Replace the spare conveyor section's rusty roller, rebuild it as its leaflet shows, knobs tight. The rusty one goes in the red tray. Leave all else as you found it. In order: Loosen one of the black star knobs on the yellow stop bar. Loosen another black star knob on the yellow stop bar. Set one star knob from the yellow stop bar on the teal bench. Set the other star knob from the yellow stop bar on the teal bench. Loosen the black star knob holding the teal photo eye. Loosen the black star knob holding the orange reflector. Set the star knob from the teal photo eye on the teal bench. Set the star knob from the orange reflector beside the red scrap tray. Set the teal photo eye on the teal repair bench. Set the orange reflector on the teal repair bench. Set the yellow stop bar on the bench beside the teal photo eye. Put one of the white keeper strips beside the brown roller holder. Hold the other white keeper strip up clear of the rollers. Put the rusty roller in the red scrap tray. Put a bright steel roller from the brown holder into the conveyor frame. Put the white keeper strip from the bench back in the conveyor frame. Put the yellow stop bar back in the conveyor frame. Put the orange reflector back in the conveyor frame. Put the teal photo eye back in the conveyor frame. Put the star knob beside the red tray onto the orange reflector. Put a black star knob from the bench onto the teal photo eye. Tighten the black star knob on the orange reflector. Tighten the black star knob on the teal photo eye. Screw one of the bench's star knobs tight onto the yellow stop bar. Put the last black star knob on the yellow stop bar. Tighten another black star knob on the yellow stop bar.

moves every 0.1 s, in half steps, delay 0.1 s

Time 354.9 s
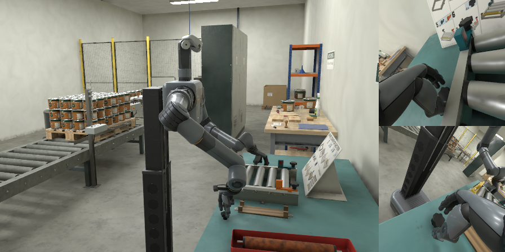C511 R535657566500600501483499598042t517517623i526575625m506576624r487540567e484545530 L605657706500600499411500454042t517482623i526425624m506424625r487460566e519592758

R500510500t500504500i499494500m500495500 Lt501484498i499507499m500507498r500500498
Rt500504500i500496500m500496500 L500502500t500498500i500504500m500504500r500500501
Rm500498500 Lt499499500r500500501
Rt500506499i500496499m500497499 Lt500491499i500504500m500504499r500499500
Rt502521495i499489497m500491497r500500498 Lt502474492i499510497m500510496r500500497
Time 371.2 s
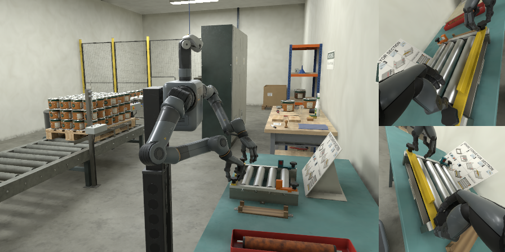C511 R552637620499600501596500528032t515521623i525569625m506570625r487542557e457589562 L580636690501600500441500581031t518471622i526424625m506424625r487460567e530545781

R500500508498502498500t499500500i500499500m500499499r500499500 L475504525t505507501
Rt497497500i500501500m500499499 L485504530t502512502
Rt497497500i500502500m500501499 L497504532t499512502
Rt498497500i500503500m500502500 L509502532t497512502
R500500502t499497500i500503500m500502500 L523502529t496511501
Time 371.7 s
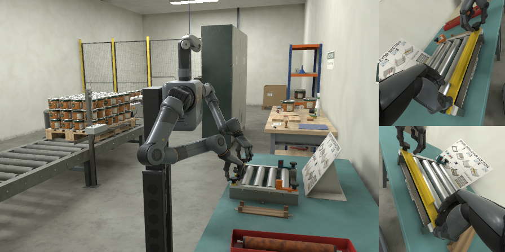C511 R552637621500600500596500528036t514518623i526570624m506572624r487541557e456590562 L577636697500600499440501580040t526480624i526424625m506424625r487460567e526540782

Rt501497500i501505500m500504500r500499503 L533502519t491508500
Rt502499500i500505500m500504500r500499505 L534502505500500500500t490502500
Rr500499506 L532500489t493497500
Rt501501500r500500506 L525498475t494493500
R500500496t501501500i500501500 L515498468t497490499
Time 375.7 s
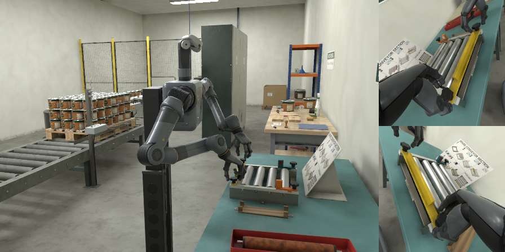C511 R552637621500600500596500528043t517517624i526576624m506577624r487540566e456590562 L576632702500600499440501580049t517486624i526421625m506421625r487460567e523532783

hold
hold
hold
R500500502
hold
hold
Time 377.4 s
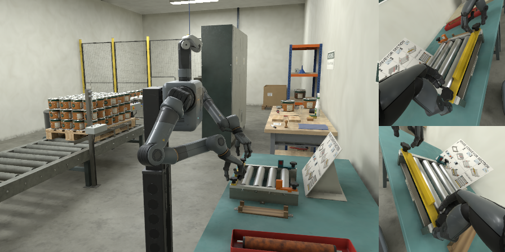C511 R552637621500600500596500528043t517517624i526576624m506577624r487540566e456590563 L576632702500600499440501580049t517486624i526421625m506421625r487460567e511546785

R498500500 Le448570490
Le443576482
Le449570478
L500500500
hold
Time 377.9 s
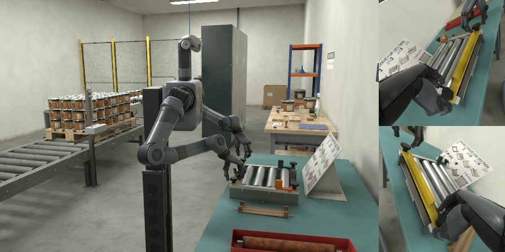C511 R552637621500600500596500528043t517517624i526576624m506577624r487540566e456590563 L576632702500600499440501580049t517486624i526421625m506421625r487460567e499562781

hold
L500500500500498500500
hold
R500498496500472500500 L500502498500480500500
R500498488500430500500 L502504496500450500500
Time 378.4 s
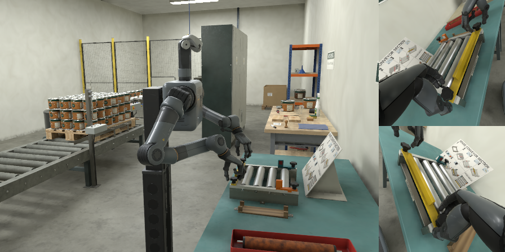C511 R552637621500600500594500535043t517517624i526576624m506577624r487540566e458588559 L576632702500600499436501576049t517486624i526421625m506421625r487460567e497565780

R502498488502400500500 L502506492500422502500
R504498492502392502500 L502508490502404500500
R506498494502394502500 L502512492502398500500
R504498496502396502500 L502514498500398500500
R502496500502394502500e612460487 L500518500500404500500t500495500i499506500m500506500
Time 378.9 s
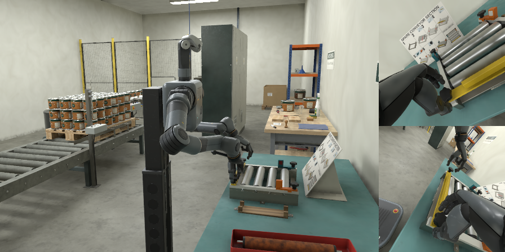C511 R552637621501600499525501597043t517517624i526576624m506577624r487540566e490565535 L576635700500600499400500503049t517486624i526421625m506421625r487460567e476593750

R500496500504392502500 L500516498502414500500t500489500i499510500
R500496500504390504500t500505500i500496500m500495500 L500512498502438500500t500493500i500505500m500506500
R500498500502390504500 L500506498502470500500t500495500i500505500m500506500
R500498502502412502500t500505500i500496500m500495500 Lt500493498i500504499m500504499
R500498504500456502500t500504500i500496500m500495500 Lt501481495i499510498m500508497r500500497
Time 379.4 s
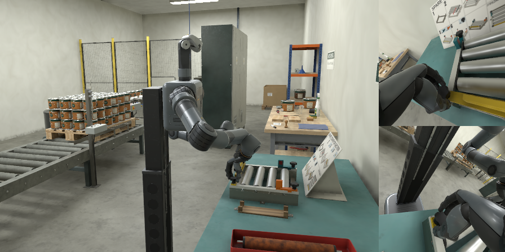C511 R552638620501600501437500578035t517521624i526573624m506572624r487540566e513566541 L577637700500600500409500458032t517478624i526429625m506429625r487460567e475601732

Rt500499500i500499500m500499500 L498500502500524500500t502475492i499512497m500511496
Rt501515497i500495499m500495498r500500499 L498500502500564500500m500509496r500500497e501466590
R500500500500522500500t503530491i499488497m500489496r500500497 L500500504500592500500t502475492i499512497m500510496r500500497
R500500502500560500500t505540484i499482495m500483493 L500500506498602500500i499513497m500511496r500500497
R500498504500588500500t505536486r500500497 L500500506498604498500r500500497e558404646
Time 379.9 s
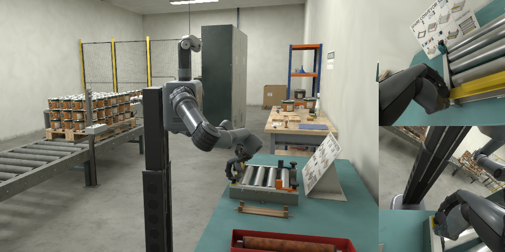C511 R552638620500600500442500582029t516524623i526570624m506569624r487540564e514566541 L576637700500600500400500506029t517476623i526430624m506430624r487459562e476595747

R504498506500600498500i499483495m500482493r500500497 L500500504500606498500t502477493i499512497m500510497r500500497
R506498506498598498500t508530490i499487497m500485495r500500497 L502500502500602500500t502479494i499511497m500509497
R510498504498594498500t509524493i499491498m500488497r500500497 L502500500498598502500t502481494r500499497
R512498502500590496500t509517496i500496499m500492498r500500497e414518503 L502500500498592502500t502483496i499509498m500508498e638366556
R512498500500586496500t510512498i500499500m500494499e404540515 L502500500500586500500t502486496i499507498m500506498
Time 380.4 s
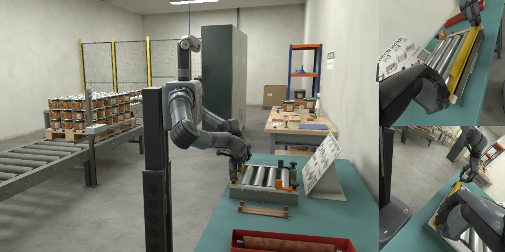C511 R550637621498600500530501595027t512524623i525565624m506570624r487540559e489564535 L576638701500600500453500588030t517476623i526430624m506429624r487459557e508557782

R512498496500584496500t509509499i500503501m500496499r500501498e401560535 L502500500500582500500t502483496i499509498m500508498r500499499e590446501
R514498494498590496500t507507499i500505501m500496499 L502500500500588502500t501481495i499510498
R512500492496596498500t501503499r500502499 L498500498500598504500t501478494i499514497m500510497
R502498496498572498500t497504499i500499499m500494498r500501500 L494498496500604502500t500480494r500499500
R500498498498532496500t498508499i500496499 L490498498500604502500t499482495m500506498
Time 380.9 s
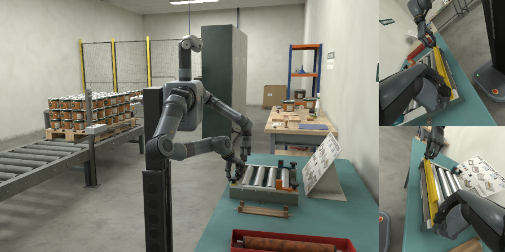C511 R552636620499600501587501549030t519523623i526571625m506569624r487542557e464582550 L577637701501600500534500594027t520473623i526428625m506432624r486457556e528556779

Rt501504500i500498500m500498500 L490498498500576502500t498484495i499513497m500504498
R500498498500502498500t503500500i500500501m500501500r500499500 L488500500502536504500t497486496i499511498m500503498
Rt502500500i500501500m500502500 L488498502502512502500t496488497i499510498m500501499
R496500500t501499500i500501500m500503500 Lt495489497m500499500
Rt500498499i500502499m500503500
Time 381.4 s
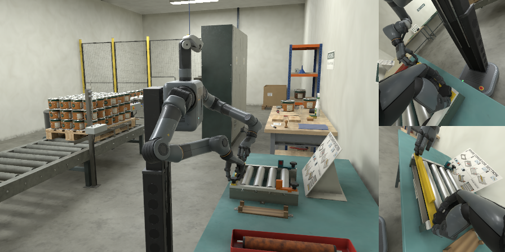C511 R553636620500600501589500545034t520521624i526572625m506571624r487541557e463583551 L578637701501600499563500578027t520474623i526428625m506433624r486457557e535561775

Rt500496500i500503500m500504500
Rt498496500i500504500m500504500r500499504
Rm500503500r500499505
Rt497499500r500499506 L486500504t496489497
Rr500500505 Lt497490498i499509498
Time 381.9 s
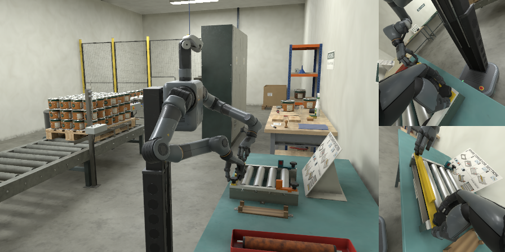C511 R553636620500600500589500545042t518517624i526576625m506576624r487540562e463583551 L578637701501600499563500578028t518475623i526428625m506433624r486457557e534561775

Rr500500504 Lt499495499i500504499
Rm500501501 Lt501500500i500499500
Lt500501500m500499500
Lt500501500i500498500m500497500
Lt500502500i500498500
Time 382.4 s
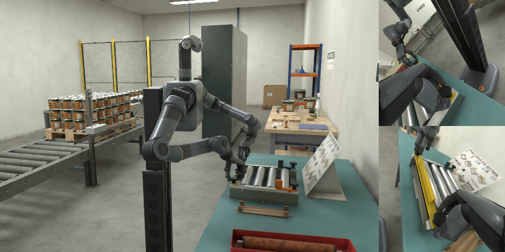C511 R553636620500600501589500545043t517517624i526577625m506577625r487540566e463583551 L577637701500600499563500577033t518478624i526427625m506430624r486457557e534561775

Lt500502500i500496500m500497500
Lt500505500m500494500r500502504
R502500498 L504500496t499504500i500499500r500503506
R500500498 Lr500502507
Lt499501500m500499501r500501506
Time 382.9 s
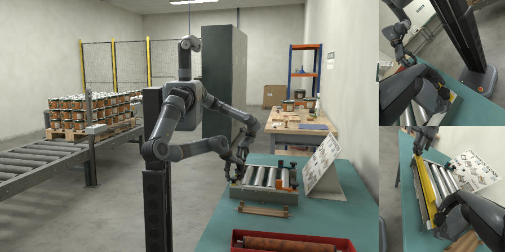C511 R552636620500600500589500546043t517517624i526577625m506577625r487540566e462583551 L576637701500600499564500577042t518482624i526423625m506424624r487460562e534561775

hold
Lr500500502
hold
hold
R502496498500486500500 L500490500
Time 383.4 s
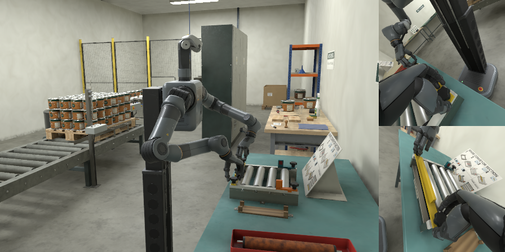C511 R552636620500600500589500545043t517517624i526577625m506577625r487540566e462583551 L576637701500600499564500577043t517483624i526423625m506423625r487460566e534561775

R502492498500470500500 L498480502
R502494498500470500500e543460455 L500480504
R502494504502476500500e564444446 L502484506
R502494502500480500500e602402427 L502484506
R502494492498482500500e606386435 L502484506
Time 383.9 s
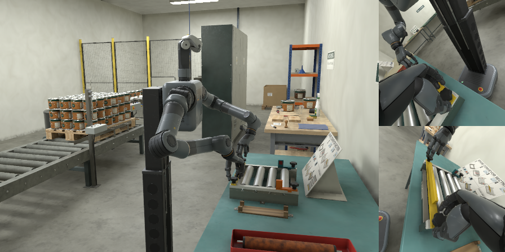C511 R552635621501600501577499564043t517517624i526577625m506577625r487540566e472574542 L576633702500600500564500577043t517483624i526423625m506423625r487460566e534559776

R504496486500482500500e577404460 L502486506
R502496492502480502500e555430478 L502486508
R500494496500480502500e546448489 L500484508
R500494498500480500500e540458495 L500484506
R500492500502472500500e546450497 L502478514t500506500i501494500m500494500
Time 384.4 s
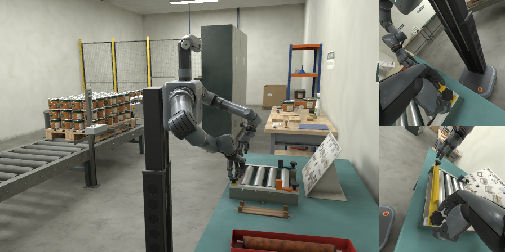C511 R552633620500600500562500579043t517517624i526577625m506577625r487540566e494550531 L577628704500600499564500577043t517483624i526423625m506423625r487460566e533555777

R502490500500460500500e558434496 L509466528t500512500i501489500m500489500
R504486498500452502500e570424504 L513460538t500513500i501488500m500488500
R504484496500450502500e568426510 L513458542e494476504
R508482492500452502500 L511456544e488460510
R508478488500454502500 L511454546t500501500e490448510
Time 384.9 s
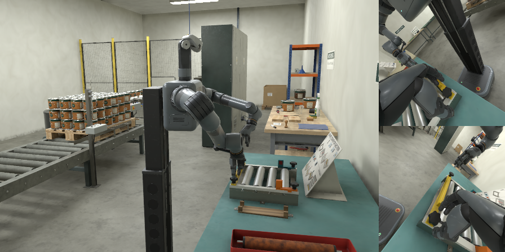C511 R553631619500600500525500597043t517517624i526577625m506577625r487540566e510532532 L580618713500600499564500577070t517496624i527411625m506411625r487460566e531546780

R515470472500466502500t500495500i500505500m500505500 L513456542
R528462447502486502500t500489500i501510500m500511500 L509466534
R540458427502502502500t500487500i501512500m500512500 L505478522
R545456415502512502500
R547456411500514502500 L500498500
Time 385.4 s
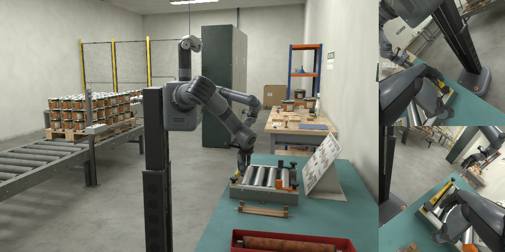C511 R561621603501600501515499599067t517505624i527589625m506589625r487540566e506520533 L582610721500600499564500577070t517497624i527410625m506410625r487460566e529538781

R549458410500514500500
R549460412500514500500
R549460412500516502500
R542464425500514502500
R530474445500510500500
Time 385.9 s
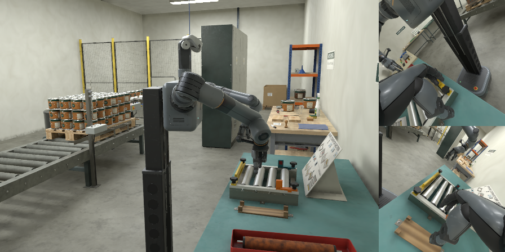C511 R574611580500600501528499596070t517503624i527590625m506590625r487540566e498517533 L582610721500600499564500577070t517497624i527410625m506410625r487460566e529538781

R519486467
R508494486
hold
hold
hold
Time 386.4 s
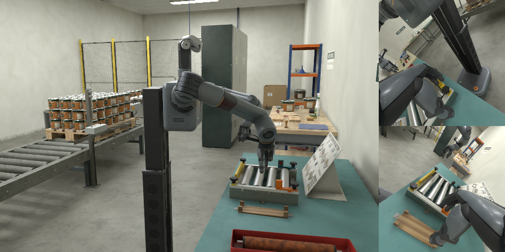C511 R577609576500600501530499595070t517503624i527590625m506590625r487540566e498517533 L582610721500600500564500577070t517497624i527410625m506410625r487460566e529538781

hold
hold
hold
hold
hold
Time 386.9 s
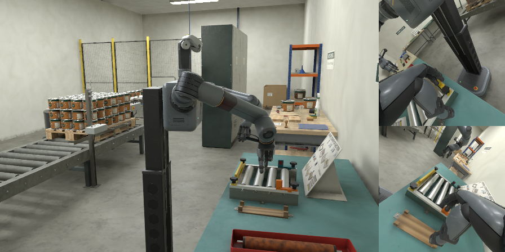C511 R577609576500600500530500595070t517503624i527590625m506590625r487540566e498517533 L582610721500600500564500577070t517497624i527410625m506410625r487460566e529538781

hold
hold
hold
hold
hold
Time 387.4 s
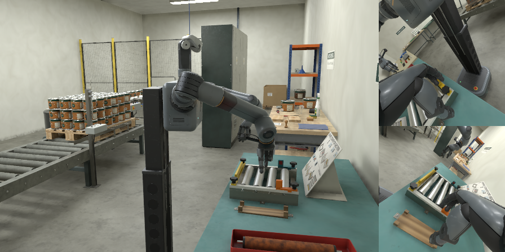C511 R577609576500600500530500595070t517503624i527590625m506590625r487540566e498517533 L582610721500600499564500577070t517497624i527410625m506410625r487460566e529538781

done
